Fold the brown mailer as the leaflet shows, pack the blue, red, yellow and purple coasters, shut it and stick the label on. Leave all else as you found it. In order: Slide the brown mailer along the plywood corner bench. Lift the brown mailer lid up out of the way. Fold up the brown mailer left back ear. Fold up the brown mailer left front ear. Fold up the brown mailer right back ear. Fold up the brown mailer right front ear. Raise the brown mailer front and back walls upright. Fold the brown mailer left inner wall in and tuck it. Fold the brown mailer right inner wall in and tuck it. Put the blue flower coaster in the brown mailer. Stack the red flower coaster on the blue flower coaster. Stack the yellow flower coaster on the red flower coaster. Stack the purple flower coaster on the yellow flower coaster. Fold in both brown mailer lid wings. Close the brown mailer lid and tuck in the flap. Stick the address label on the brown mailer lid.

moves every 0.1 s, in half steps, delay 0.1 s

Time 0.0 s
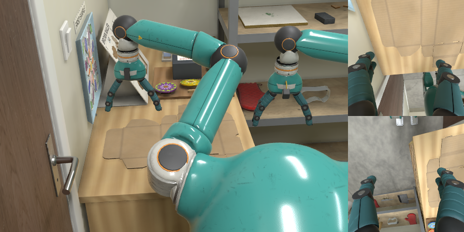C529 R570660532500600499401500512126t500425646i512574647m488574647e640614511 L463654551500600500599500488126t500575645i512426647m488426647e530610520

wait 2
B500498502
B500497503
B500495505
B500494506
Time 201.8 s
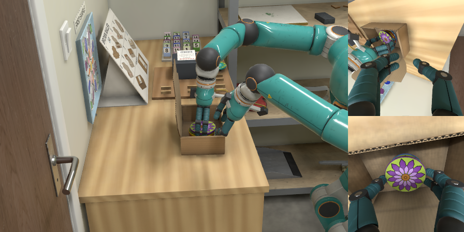C529 R515691579491600501488500401079t500450646i512547647m488545647e558633643 L525659530462579549481545413029t500524645i512478647m488478646e601632453

Rt500497500i500503500m500502500
Rt500496500i500503500m500503500
R500500500t500493500i500507500m500509500
hold
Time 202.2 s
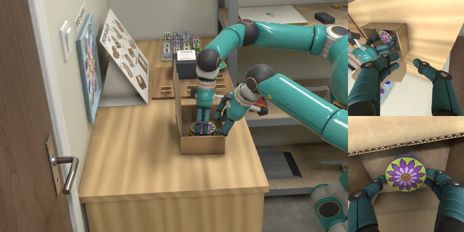C529 R515690579491600501488500401086t500447646i512551647m488549647e558633643 L525659530462579549481545413029t500524645i512478647m488478646e601632453

Rt500497500
hold
hold
hold
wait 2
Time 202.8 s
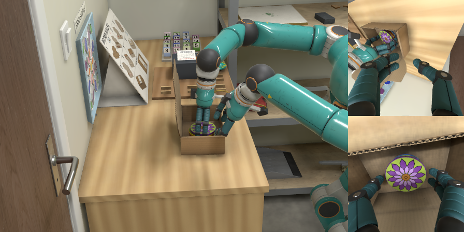C529 R515690579491600501488500401096t500443646i512556647m488556647e558633643 L525659530462579549481545413029t500524645i512478647m488478646e601632453

hold
R501460504500498500500 L484492502492524506500
R504420512498492501500t500505500i500497500m500497500 L468484507481548512500
R511406532500480503500t500513500i500489500m500489500e513452538 L462482509478558514500
R519410551499468506500e516454558 L462482509478558514500
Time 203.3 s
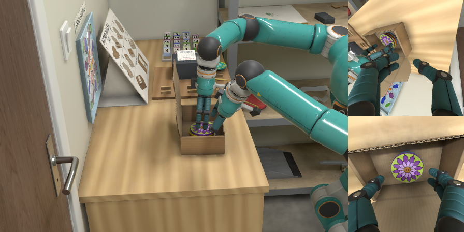C529 R516679581490600500493499400093t500445646i512555647m488555647e559629644 L521657530470581550459536416029t500524645i512478647m488478646e595633456

R514416568498454507500i500489500m500489500e523460576 L462482509478556514500
R506424581498442507500i500489500m500489500 L462482509477556515500
R494428588497432510500t500503500i500489500m500489500 L462482509477558515500
R482436589496428511500t500504500i500488500m500488500 L462482509478558514500
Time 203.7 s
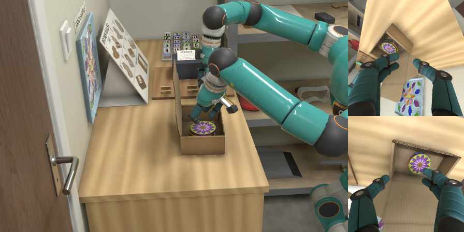C529 R518659599485599492538498407067t500456646i512539647m488539647e565620665 L512653532484587546420515443029t500524645i512478647m488478646e579633471

R472444582496424511500t500507500i500488500m500488500 L462482509478556514500
R461452567496422511500t500511500i500487500m500488500 L463482511477556515500e464468568
R450470543497422512500t500512500i500494500m500494500e503500508 L461482512479554516500
R439486522497424512500t500512499i500494499m500494499 L458482517482548513500
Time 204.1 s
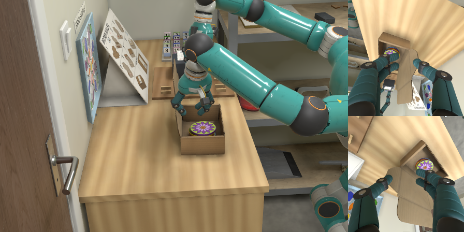C529 R510649613486597479582500443043t500466646i512526647m488527647e568620673 L504649535492593537402499480029t500524645i512478647m488478646e570627486

R431492505497424512500t500502499 L450482530486534511500
R432502499497428512500t500505498i500492498m500492498 L447488540489520506500
R459502499497454510500t500501500i500499500m500499500 L467492530495510504500
R487500500t500508499i500497499m500497499 L490498510
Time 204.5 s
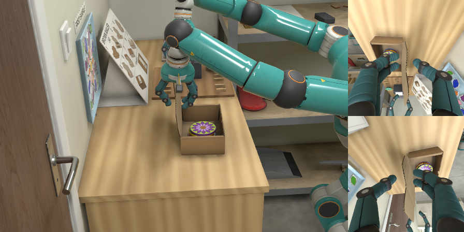C529 R497648614491595471599505486033t500472645i512521646m488522646e564622664 L495646541495595531400495499029t500524645i512478647m488478646e565622504

R500498497501498502500t500501501i500502501m500502501 L499498498
Rt500501500i500499500m500499500
Rt500505498i500495499m500495499
Rt500501500i500499500m500499500
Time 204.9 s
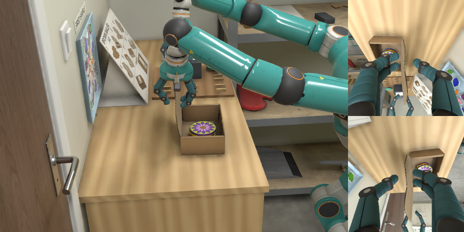C529 R497648614491595471599506489028t500476645i512521646m488521646e564622662 L495646541493595531400493499029t500524645i512478647m488478646e564621506

Ri500502501m500502501
R500500500i500504501
L502500499
hold
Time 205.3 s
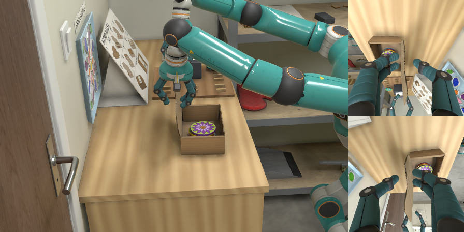C529 R497648614490595471599506489029t500476645i512522647m488522647e564622662 L495646541493595531400493499029t500524645i512478647m488478646e564621506

hold
hold
R499518496500496500500t500501501 L502518506
R497534490500494500500t500503501i500498500m500498500 L504534512
R497538490500494500500t500503499i500497499m500497499 L504538512t500496499i500503499m500502499
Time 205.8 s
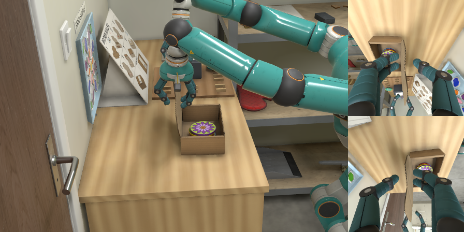C529 R497651613491595470599506490029t500476645i512523647m488522647e563624663 L495649542493595531400493499029t500524645i512478647m488478646e564624504

R500532490498496501500t500503500i500497500m500496500 L504532509500498500500t500497500i500504500m500503500
R500524493498498501500t500505500i500495500m500495500 L503526508t500496500i500505500m500504500
R501518494 L502518506t500496501
R500510497t500505500i500495500m500495500 L502510503t500496500i500505500m500504500
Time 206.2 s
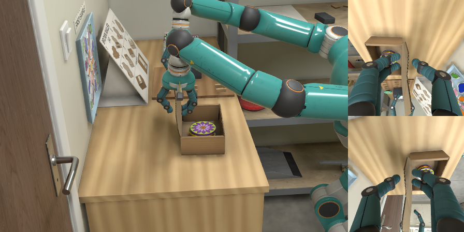C529 R497657611491595470600507493022t500480645i512520646m488519647e563627664 L496655544493595531400493498023t500521645i512481646m488480646e564627501

Rt500505500i500495500m500495500 Lt500495500i500505500m500504500
Rt500505500i500495500m500495500 L500500500t500495500i500505500m500504500
Rt500505500i500495500m500495500 Lt500495500i500505500m500504500
Rt500505500i500495500m500495500 Lt500495500i500505500m500504500
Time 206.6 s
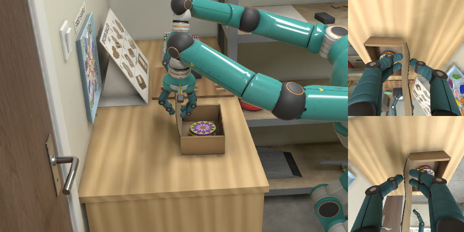C529 R497658611491595470600507493009t500487646i512513647m488513647e563627664 L496656544493595531400493498012t500515645i512487647m488485646e564628500

Rt500505500i500495500m500495500 Lt500495500i500505500m500504500
Rt500505500i500495500m500495500 Lt500495500i500505500m500504500
Rt500505500i500495500m500499500 Lt500500499i500505500m500504500
Rt500504498i500497499m500496498 Lt500501500i500505500m500504501
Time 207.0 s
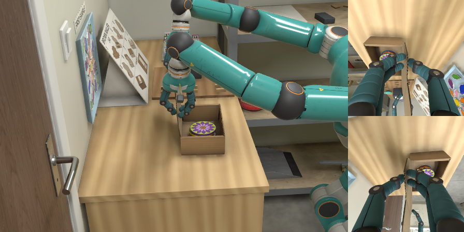C529 R497658611491595470600507493001t500491646i512509647m488509647e563627664 L496656544493595531400493498003t500510646i512492647m488489646e564628500

Rt500513493i500491495m500489495 Li500500499m500504500
Rt500520488i500484492m500483492 Lm500505500
Rt500522487i500483491m500482491 Lt500493497i500505498m500504498
Ri500483491m500482491 Lt500485493i500513495m500509495
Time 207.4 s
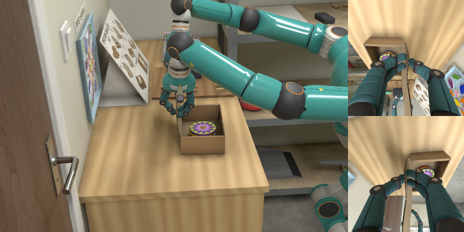C529 R497658611491595470600507493000t500493645i512508646m488508647e563628664 L496656544493595531400493498002t500512646i512493646m488494647e564628500

Lt500478488i500519492m500515492
Lt500478488i500518491m500515492
R502498499500506500500i500483492e505494506 L502498499500494500500i500518491
R509498496503538498500e512488519 L510498503497462500500
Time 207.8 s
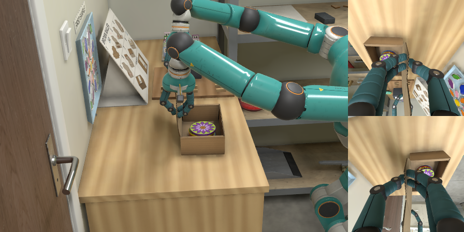C529 R497658611491595470600507493000t500493645i512507646m488508646e563627664 L496656544493595531400494498000t500510645i512495646m488495646e564628500

R518498494505570496500 L519498505496428498500
R523496490504586495500 L524498509496412495500
R522498486500592490500 L521498514498406491500e509484488
R518498481499594488500 L519498518502406489500
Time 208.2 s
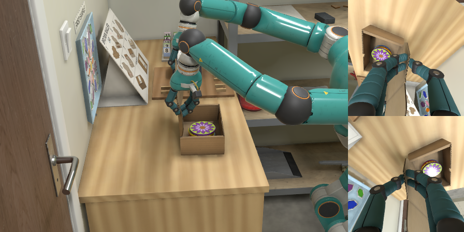C529 R500658610481596480583504444000t500493645i512506646m488508646e565624668 L500656545482596521415496447000t500510645i512497646m488494646e567627494

R514498479497594490500e500476480 L516498521503406490500
R512498476497594492500 L513498523502406493500
R509498476499594496500 L509498526500404497500
R506500475502592499500 L507500525498406501500
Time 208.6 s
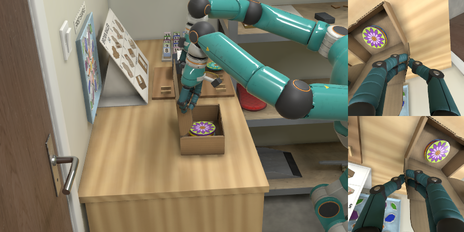C529 R503658606477597493526500403000t500493645i512506646m488508646e564620662 L503656549478597508470501404000t500510645i512497646m488494646e566624498

R505502476502588503500 L505500524496412505500
R511506482502568513500 L512506519498432514500
R522510489501544524500e507486510 L523510510499456526500i500515492m500517492
R535518496499522538500 L534518502501480537500
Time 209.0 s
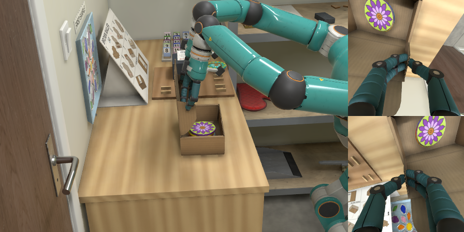C529 R505658601471595510470501405000t500493645i512506646m488508646e564617657 L505656554471595491527500404000t500509645i512497646m488493646e565623501

R542524503501504547500 L542524498502496546500e524506429
R545530506502492549500 L546530495500508550500e527512427
R545536506504486552500i500485492m500480490 L544536492496516551500
R540542507509482551500 L540540493492518552500
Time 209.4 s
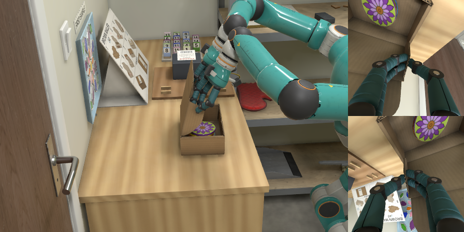C529 R512661601443582511469491405000t500493645i512506646m488509647e567617666 L512659554443582491528509404000t500509645i512497646m488493646e569624490

R536546508512482552500 L536544491490518553500
R530550507513484553500 L531548491490516553500
R526552508513486553500 L527550492490514553500
R520554507513488553500 L522552493488512554500
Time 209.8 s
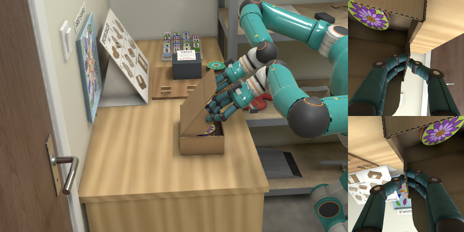C529 R521670602412547506488491401000t500493645i512507646m488508647e566625670 L521669552412547496509509401000t500509645i512497646m488493646e572635480

R518554507514492552500e472562463 L518550494488510554500e490564503
R511538504509496536500e481544469 L511534494492506536500t500481490i500517491m500518491e494544505
R505518504504498515500e493522488 L505514496497502515500
Re499508498
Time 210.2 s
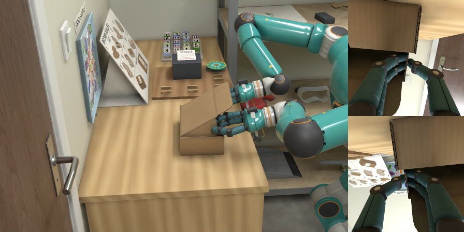C529 R524678603402518502497496400000t500493645i512507646m488509647e562634665 L524676552402518501500504400000t500509644i512495646m488494646e570644481

R500506503
hold
Rt500517491i500487494m500482492 Lt500484492i500516492m500515493
Rt500507497i500494498m500492497 Lt500493497i500507497m500506497
Rt500499500i500501500m500501500 Lt500501500i500499500m500499500
Rt500498500i500502500m500502500 Lt500502500i500498500m500498500
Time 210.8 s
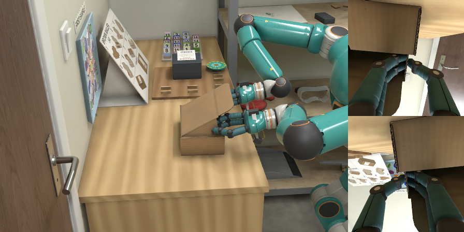C529 R525678603401517502498496400000t500493645i512507646m488509647e562635665 L525677552402517501500504400000t500509645i512495646m488493646e570645481

Rt500497500i500503500m500503500 Lt500503500i500497500m500497500
Rt500497500i500503500m500503500 Lt500503500
Lt500502500
R498500501t500498500m500501500 Lt500499500
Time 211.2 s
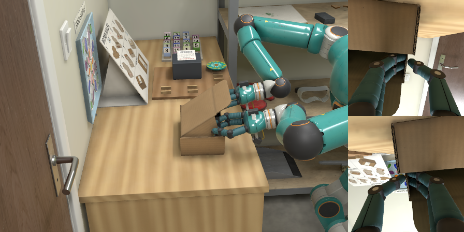C529 R525679603402517502497497400006t500489645i512511646m488513647e562635665 L524677551401517500500504400005t500513645i512492646m488490646e570645481

Rt500497500i500502500 Lt500501500i500495500m500497500
Rt500493500i500506500m500504499 L500500500499500498500t500505500i500491500m500493500
R500498500500500497500t500497500i500502500m500501499 L500498500t500502500i500496500m500497500
R507492500502500486500t500492500i500508500m500507499 L507492500500500487500t500508500i500491500m500492500
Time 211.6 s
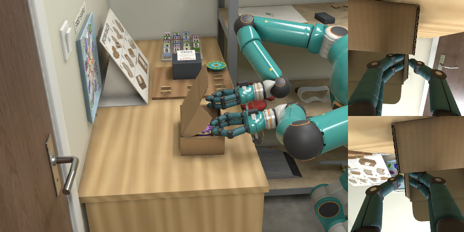C529 R524679603402518502497497400014t500484645i512515646m488515646e562635666 L524676551402518500500503400013t500516645i512486646m488485646e570644481

R517484499501500472500t500497500i500503500m500503500 L517484499498500471500t500503500i500497500m500497500
R526474501498500458500t500493500i500507500m500506500 L526476498498500458500t500507500i500493500m500493500
R532468503498502448500t500497500i500503500m500503500e527440532 L532472496500500447500t500503500i500497500m500497500
R529460508490508454500t500493500i500507500m500507500e529442528 L526472485510496447500t500511500i500489500m500489500
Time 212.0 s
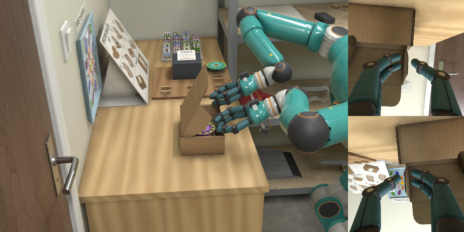C529 R530674603411546503495497400025t500478645i512520646m488520646e566625671 L529672551411546500501503400024t500521645i512480646m488480646e573634478

R518456517482520466500t500497500i500503500m500503500e525458526 L515478471521490451500t500503500i500497500m500497500
R506450528472532473500t500493500i500507500m500508500e525470526 L500486454532482450500t500510500i500490500m500490500
R501440537463544478500t500497500i500503500m500503500e527470529 L491490442543476444500t500503500i500497500m500497500
R495434539460550480500t500492500i500508500m500508500 L482496446549472442500t500511500i500489500m500489500
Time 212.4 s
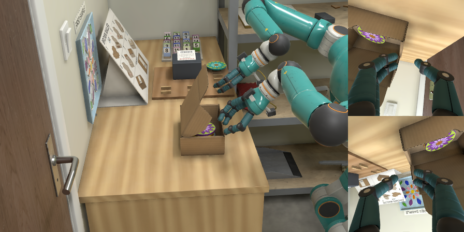C529 R532663609424565510470479407037t500472645i512526647m488526646e572617678 L531669542434575506518523404041t500530645i512472647m488472647e585627466

R489432536460550480500t500497500i500503500m500503500 L477500460552472443500t500502500i500497500m500497500
R478430524460550480500t500493500i500508500m500508500 L471506472552472443500t500509500i500490500m500490500
R466426508461548479500t500498500i500503500m500503500 L469510479551472441500t500502500i500497500m500497500
R453426491463546481500t500494500i500507500m500507500 L467512483551472441500t500510500i500490500m500490500
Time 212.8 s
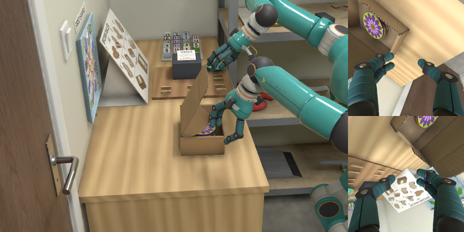C529 R528648614440579513435462434049t500466645i512532647m488532646e575613679 L526670535468590529552542426056t500537645i512464647m488464647e590630461

R444428480465544484500t500497500i500503500m500503500 L468514484552470443500t500502500i500498500m500498500
R441442465468540484500t500495500i500505500m500505500e480476437 L468514484552470443500t500510500i500490500m500490500e483530508
R438456452469538486500t500497500i500502500m500502500 L468514484552472443500t500502500i500498500m500498500e478532511
R437474437473536488500t500497500i500503500m500503500 L468516491552472443500t500510500i500490500m500490500
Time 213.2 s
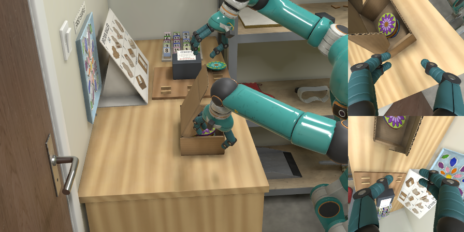C529 R516635607454589509414459469058t500462645i512537647m488537646e571608666 L519672532496580560583536457070t500544645i512457647m488457647e586636463

R437490427474532489500 L468520501552472443500t500516500i500484500m500484500
R442500421477528490500 L470522513552472443500t500523500i500480500m500480500
R451506419481524492500 L471524522550470444500t500517500i500483499m500482499
R467512414486516495500 L473524523550470444500i500490499m500490499e487596525
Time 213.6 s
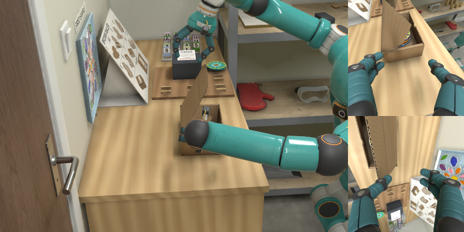C529 R504634590464593502407464496060t500461645i512538647m488538646e565609644 L513676535509549587599506486109t500564646i512439647m488439647e580649468

R483516412492508499500 L475524524550472444500t500504500e492612529
R494512439497504502500 L484520515534482462500e503578520
R499506478 L492508506513492488500t500501500i500499500
R500500500 L500498503
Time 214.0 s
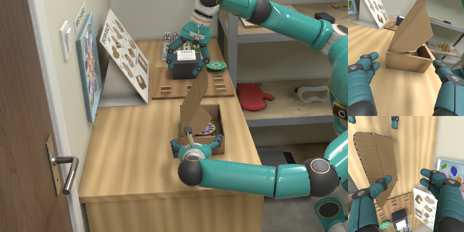C529 R501637577464593501407464501061t500461645i512538647m488538646e565609632 L509680539506523597598480498117t500568646i512434646m488434646e579666473

L501500502500500500500t500499500
hold
L500500500
hold
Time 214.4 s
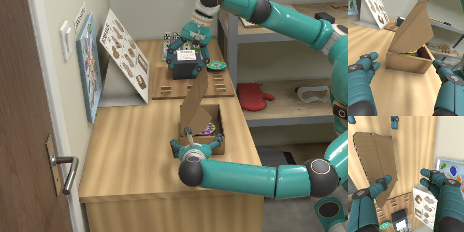C529 R501637577464593501407464501061t500461645i512538647m488538646e565610632 L509680539506523597598480498116t500567646i512434646m488434646e579666473

R500506500500500497500 L500500510t500499500i500501500m500501500
R500518497500500493500 L499502528500498500500
R502530496500498490500 L500504546500498497500t500499500i500502500m500502500e495522514
R502534496500498490500 L499504551499498496500t500495501i500504501m500504501e493530520
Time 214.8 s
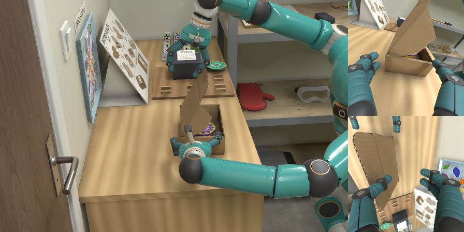C529 R502639577467594500406467501061t500461645i512538647m488538646e565610631 L509680543505523597598480499114t500566646i512435646m488435646e579666473

R505532496500500490500 L500506546500498500500t500496500i500506500m500505500e495524516
R510528497501500492500 L501516527500498507500t500496500m500505500e506520505
R516526498501500494500 L503520510500498510500
R523526500500500493500 L502516503500498510500t500498500i500501500
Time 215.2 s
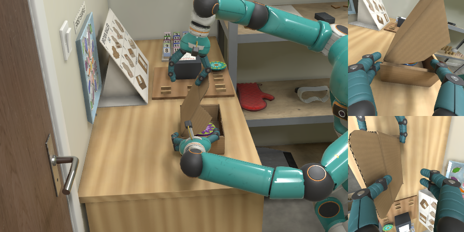C529 R504647576474597500403474501061t500461645i512538647m488538646e563615631 L509683551503523597598483501104t500562646i512441647m488441647e579672476

R528526501500500493500 L501510502499500508500t500499500i500503500m500502500
R531528501500500493500 Lt500493501i500507501m500507501
R533530500500500493500t500498500e495508524 Lt500488501i500510501m500510501
R533532500501500492500t500498501 Lt500491501i500507501m500508501
